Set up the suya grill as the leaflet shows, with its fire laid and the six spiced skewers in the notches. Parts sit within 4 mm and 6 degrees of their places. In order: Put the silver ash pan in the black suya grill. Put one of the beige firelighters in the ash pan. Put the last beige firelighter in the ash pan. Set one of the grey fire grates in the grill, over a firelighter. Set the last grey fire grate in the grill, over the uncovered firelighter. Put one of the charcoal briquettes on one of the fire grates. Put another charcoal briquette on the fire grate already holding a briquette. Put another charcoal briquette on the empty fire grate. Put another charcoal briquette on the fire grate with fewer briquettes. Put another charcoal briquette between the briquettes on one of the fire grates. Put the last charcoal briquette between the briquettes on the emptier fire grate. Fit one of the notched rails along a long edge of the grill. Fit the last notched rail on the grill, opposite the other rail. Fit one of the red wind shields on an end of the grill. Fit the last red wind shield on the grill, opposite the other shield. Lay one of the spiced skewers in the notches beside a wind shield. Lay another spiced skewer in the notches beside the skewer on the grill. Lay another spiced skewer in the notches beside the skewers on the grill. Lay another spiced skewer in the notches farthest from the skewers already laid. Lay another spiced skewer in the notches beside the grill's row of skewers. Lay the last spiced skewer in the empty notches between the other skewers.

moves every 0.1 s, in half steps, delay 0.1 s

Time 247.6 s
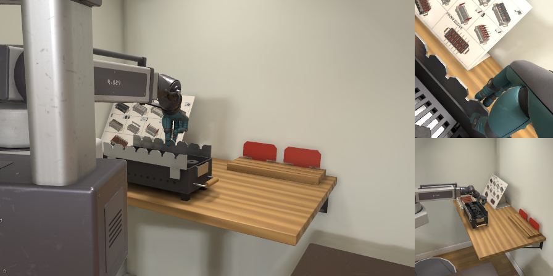C512 R468573578496600506521495598018t515531622i524564623m507564623r492531577l481532570e457522525

R507462502
R514470505
R518484506502502499500
R514494505
hold
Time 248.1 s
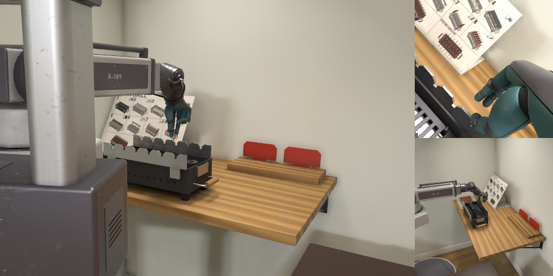C512 R471565579497600507521494598018t515531622i524564623m507564623r492532578l482532571e459516526

hold
hold
B506504500
B518512500
B530520500
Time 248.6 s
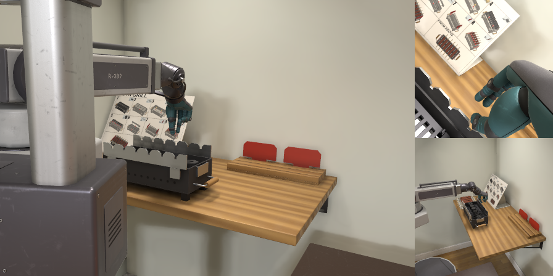C512 R470564581497600507522493597018t515531622i524564623m507564623r492532578l482532571e459516527

B537524500
B539525500
B535523500
B525517500
hold
